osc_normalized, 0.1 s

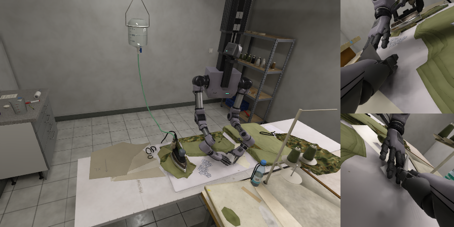R 513 -82 784, 3 17 -98, 16 97 18, 29, tips 55 104 74, 30 143 96, 5 153 102, -20 144 97, -44 122 86. L 437 80 762, -2 -21 -98, -56 81 -17, 27, tips 56 -104 74, 30 -139 102, 5 -153 102, -20 -145 97, -44 -123 85. Base. Camera 1617 -643 1890, -86 10 -50, 8 99 7

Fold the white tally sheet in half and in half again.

[0.000, 0.000, 0.000, 0.000, 0.000, 0.000, 0.39, 0.000, 0.000, 0.000, 0.000, 0.000, 0.000, 0.000, 0.000, 0.000, 0.000, 0.000, 0.000, 0.000, 0.000, 0.000, 0.000, 0.000, 0.000, 0.000, 0.000, 0.000, 0.46, 0.000, 0.000, 0.000, 0.000, 0.000, 0.000, 0.000, 0.000, 0.000, 0.000, 0.000, 0.000, 0.000, 0.000, 0.000, 0.000, 0.000, 0.000]
